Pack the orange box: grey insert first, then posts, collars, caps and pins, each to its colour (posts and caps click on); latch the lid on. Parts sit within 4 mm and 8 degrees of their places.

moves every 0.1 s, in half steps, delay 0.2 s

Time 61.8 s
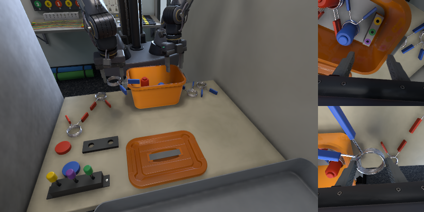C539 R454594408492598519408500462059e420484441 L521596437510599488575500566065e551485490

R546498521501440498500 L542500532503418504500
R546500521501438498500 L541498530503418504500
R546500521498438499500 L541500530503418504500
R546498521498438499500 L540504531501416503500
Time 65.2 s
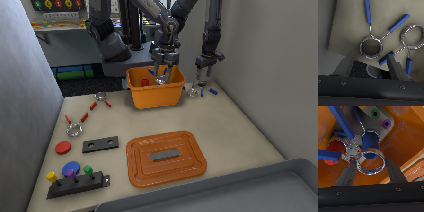C539 R502603426488598484582500442059e450494434 L563624466500600500414500449065e558490487

R497540501 L497530501
R496556503 L497532501
R497566501 L497530501
R498566504 L497526501
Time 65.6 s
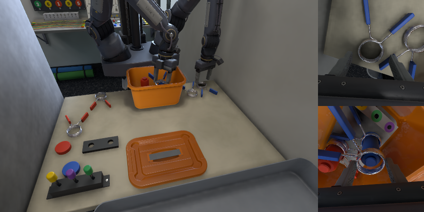C539 R502613426488598485582501442059e456498431 L563631466500600500413500450074e561495479

R499558502 L499520502
R499538502 L499510502
R497524501 L497506501
hold
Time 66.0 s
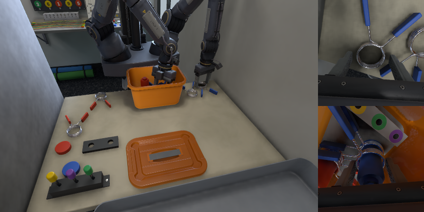C539 R502626426488598485582501442059e463505429 L563635466500600501413500450074e561499474

hold
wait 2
R497500501500500500510 L499498502500500500479
R497500501500500500506
hold
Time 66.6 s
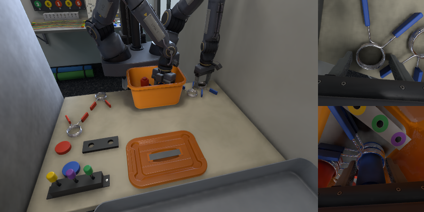C539 R502627426488598485582501442059e464506429 L563636466500600500413500450074e562499473

hold
hold
hold
hold
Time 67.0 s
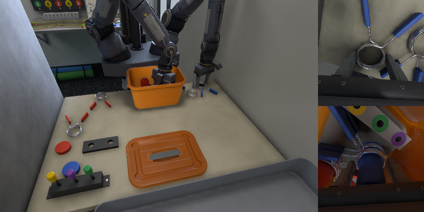C539 R502627426488598485582501442065e464506429 L563636466500600500413500450059e562499473

R499498502
R499492502 L497490501500500500493
R499482502 L497472501500500500504
R497464501 L496444498498504499500
R497442501 L490412497498510499500e484440604
R497424501 L483392494500520500500e473436625
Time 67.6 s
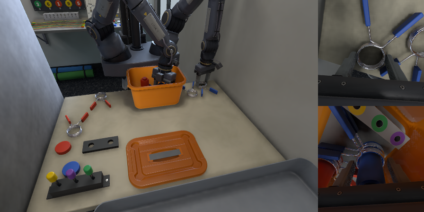C539 R502625426488598486582501442065e462504429 L563632466500600501413500450058e560494480

R497406501 L479382487500530500500
R490402497 L471386483499540502500
R479408489 L467394481500546500500
R456430476 L461416476500556500500
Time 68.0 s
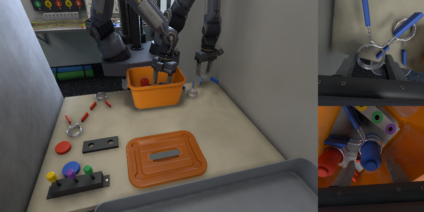C539 R502608426488598485582501442065e451494433 L560609464500600500406500466058e553482506

R430462460 L452444471500568500500
R413488450497498501500 L447472467500576500500
R408498447 L446490466500580500500
R408498447497498501500 L445498468499582502500
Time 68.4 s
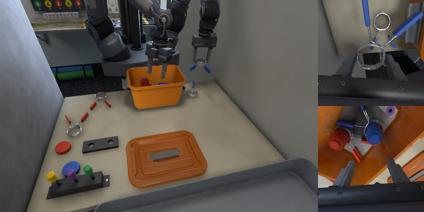C539 R491596420488598485582501442065e436489435 L551594458500600500400500509058e549480513

R412498449 L446498469499580502500
R410502448497498501500 L445498468500580500500
R409506450 L446498469500578500500
R413514450497498501500 L447498467499580502500
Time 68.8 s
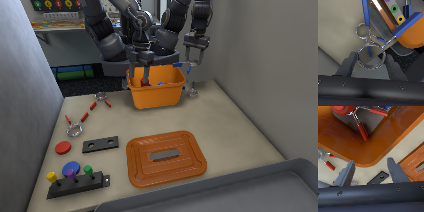C539 R472596408488598483583500444065e421487436 L540593451500600500423500564058e550481506

R415526451 L447500467499580502500
R419536452499498502500 L447500467498580499500
R416542453 L446498469498580499500
R416542453497498501500 L446498469499580502500
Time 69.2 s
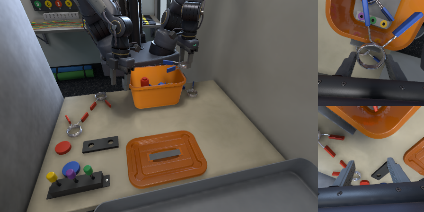C539 R454600397488598482583500445065e413488436 L529594444500600501472499596058e550483496

R421540453 L446498469499580502500
R421540453497498501500 L446498469499580502500
R419540452 L446498469500580500500
R420540455497500501500 L448500469500578500500
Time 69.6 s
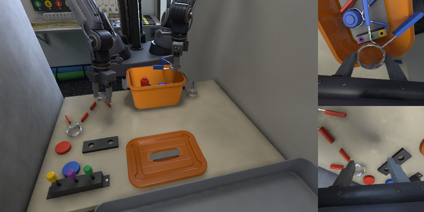C539 R439608388488598482584500446065e409490432 L519594437500600500523500597058e551485489

R418542454496498503500 L446498469499580502500
R423538457 L454510472499572502500
R432534461 L464534478500556500500
R446526470497500501500 L478546487500536500500
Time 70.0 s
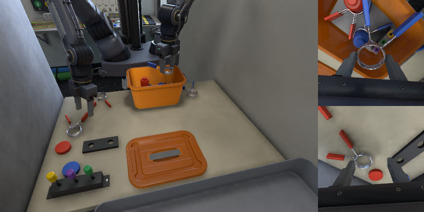C539 R420618377487597480585501447065e403498425 L506594429500600500578500563058e550491475

R465516480 L491540495499516502500
R482506491 L499526502
R495500497
hold
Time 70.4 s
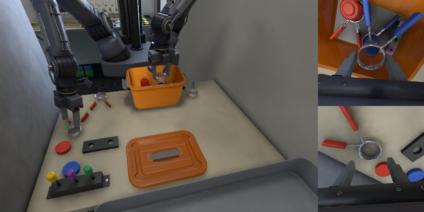C539 R409624371487597479585500447065e399501422 L502602427500600500590500543058e549496467

hold
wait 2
R504498502 L503498504
hold
R503498504
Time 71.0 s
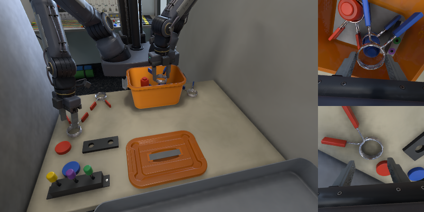C539 R409624370487597479585500447065e399502422 L502603427500600500590500544058e549496467

hold
hold
R502506501500500500509 L502512501504500500500
R504516500 L500526500509502500500
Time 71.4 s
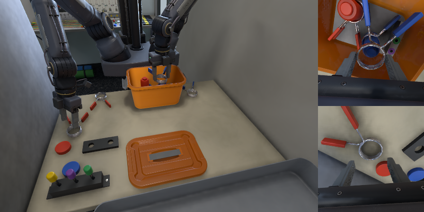C539 R410624371487597479585500447065e399501422 L502603427500600500590500544058e549495467

R504526500e500520482 L500540500
R502530501e501522480 L502548501502500501500
R498532504e506522479 L501560503
R501528503 L501562503
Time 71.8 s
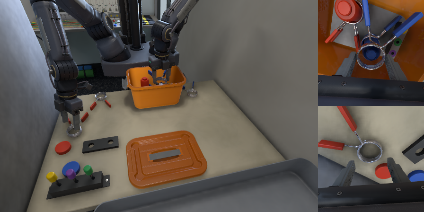C539 R410628370487597479585500447074e400505419 L502610426500600504590498543058e549500461

R501524503 L501550503
R502518501 L501530503
R501512503 L501512503
R499506502
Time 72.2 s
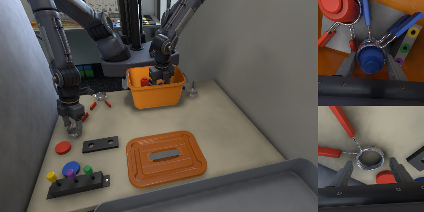C539 R410634370487597479585500447074e402508416 L502621426499600504590499543058e547506454

hold
hold
hold
R501498503500500500479 L501500503500500500510
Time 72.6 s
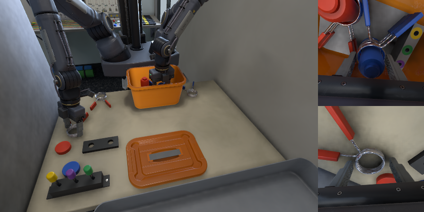C539 R410636370487597479585500447074e402509415 L502622427499600504590499543058e547506454

L501500503500500500506
hold
hold
hold
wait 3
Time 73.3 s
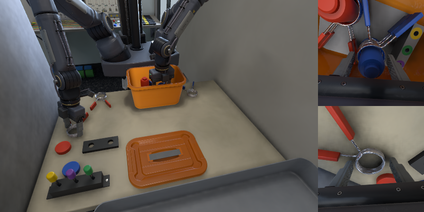C539 R410636370487597479585500447064e402509415 L502622427499600504590499543064e547506454

hold
R502498501500500500493
R503490504500500500504 L499492502
R504474506500504500500 L499480502
R512454515498518499500 L502462501
R528436530500536500500 L504442502
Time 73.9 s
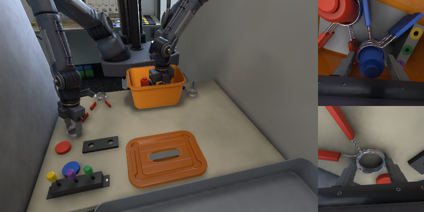C539 R410635371487597479585500447059e402507416 L502621427499600504590499543064e547505455

R540428545500554500500 L508426506502490501500
R547428553500564500500 L519420512504474502500
R550430557502568501500 L530428515503460504500
R553432556502570501500 L537446519503446504500
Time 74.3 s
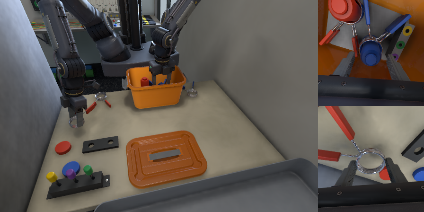C539 R416622377482597483565499424059e407497424 L503609427499600505588499548064e550498465

R553432558502570501500 L543460522504438504500
R552432557500570500500 L545470523504436504500
R553432556500570500500 L545480523504436504500
R554432557500572500500 L546490523504434506500
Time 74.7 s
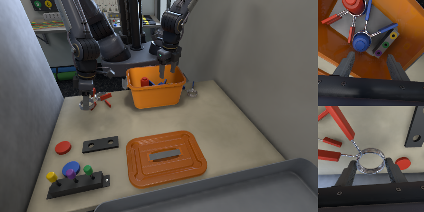C539 R427607389476597495520500402059e412489433 L512598431493600506562499578064e554491478

R554444557502572501500 L547496522504434506500
R558464558503574499500 L546498519502436505500
R561480562501578498500 L546498521499434506500
R562492563500580500500 L546498521499434506500
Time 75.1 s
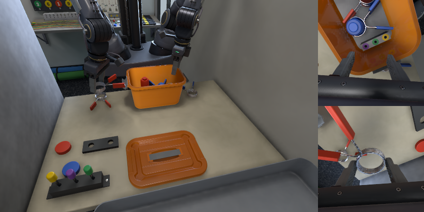C539 R439595401476597508467500406059e414485440 L522596435487599503518499598064e556488489

R564498564500580500500 L546500519499434506500
R564500564500580500500 L547502517499436506500
R565498562501580498500 L547502517497436505500
R565498562501582498500 L548506520496434504500
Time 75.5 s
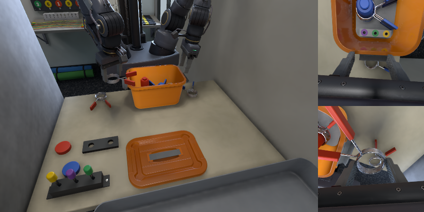C539 R452594414484597519421499439059e419484442 L532596439482598495469499595064e556485499

R564498559500580500500 L546514519496436504500
R564498559500582500500 L546524519496436504500
R564498559500582500500 L538544514496450503500
R563498557501580498500 L522576509497472501500
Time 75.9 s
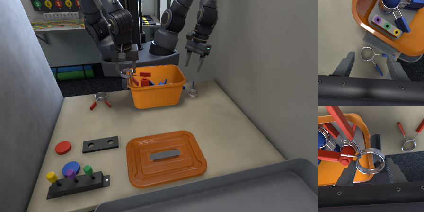C539 R466593427498597525400499494059e422482446 L542598442483597484429500570064e555483505

R559512552501572498500 L509594505500488500500
R545534540500558500500 L501590503
R525544526500536500500 L499568502
R512540513498518499500 L499546502
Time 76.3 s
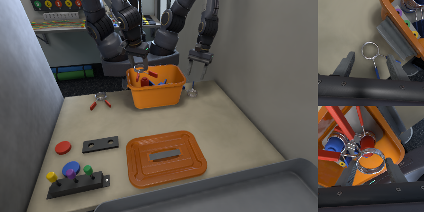C539 R479595438511597522412499547059e427480449 L546615444486597480416499555064e561490491

R501524503 L499522502
R496510503 L497508501
hold
L499498502
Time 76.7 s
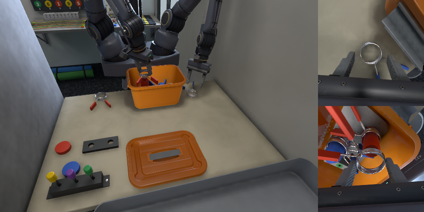C539 R482603440514597520418500558059e432482447 L546624444486597480416499555064e563494484

hold
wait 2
R496500498 L497498501
hold
hold
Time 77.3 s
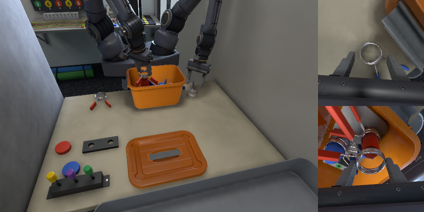C539 R481603440514597520418500558059e432482447 L546624444486597480417499555064e563494484

hold
R498510504494500499500 L498508499498498499509
R498526504490500497500 L498518499
R498540504492502498500 L497526501
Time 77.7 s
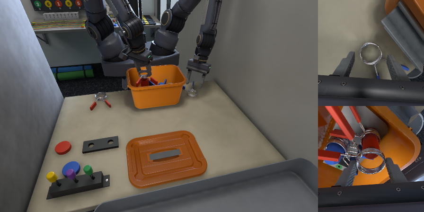C539 R481604440514597519418501558059e433482447 L546624444486597479416500554064e563494483

R499548502 L499530502
R497558501 L499532502
R497562501 L500530500
R497552501 L499526502
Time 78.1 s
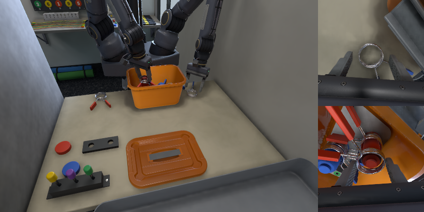C539 R481614440515598515419503558059e441486441 L546631444486597479416500554073e564499476

R499530502 L499518502
R498512504 L497512501
L499506502
L499502502
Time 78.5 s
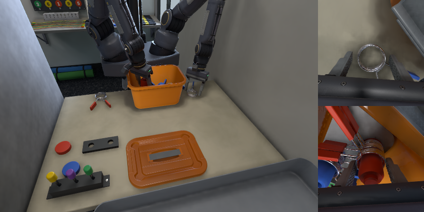C539 R481622440515598515419503558059e447491435 L546635444486597479416500554073e565502472

hold
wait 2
R498500499500500500510 L497498501500500500479
R498500499500500500506
hold
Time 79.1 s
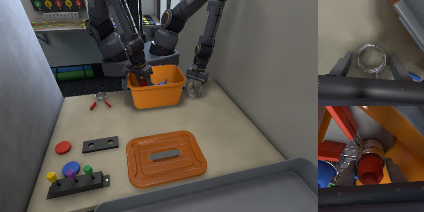C539 R481622440515598515419503558059e446491435 L546636444486597479416500554073e565503471

hold
hold
hold
R499492502 L499490502500500500493
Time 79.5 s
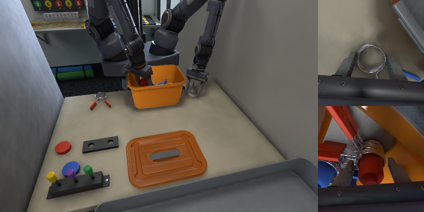C539 R481622440515598515419503558065e446491435 L546636444486597479416500554059e565503471

R499482502 L499476502500500500504
R498458504 L499448502
R499430502 L499416502
R493404501 L496394503
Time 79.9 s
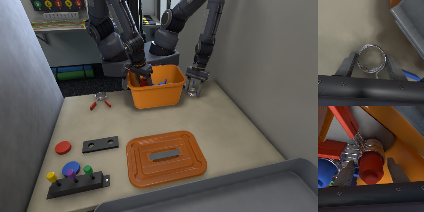C539 R481618440515598515419503558065e444488438 L546631444486597479416500554059e564499477

R480388499501498498500 L497384501
R448404496504496497500 L492380498
R405448493508496497500 L480384495
R376484489510496498500 L454408481500502500500
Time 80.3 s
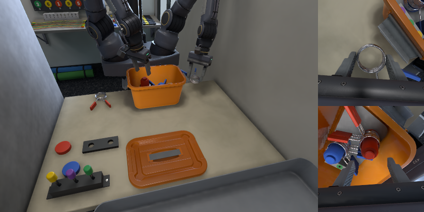C539 R477597440516597516418504557065e424479453 L546607444486597479416500554059e557485501

R367500489511494496500 L418446468
R371514489511494496500 L396478461502504501500
R377534490510494498500 L389494458
R386560492508494497500 L386498456500504500500
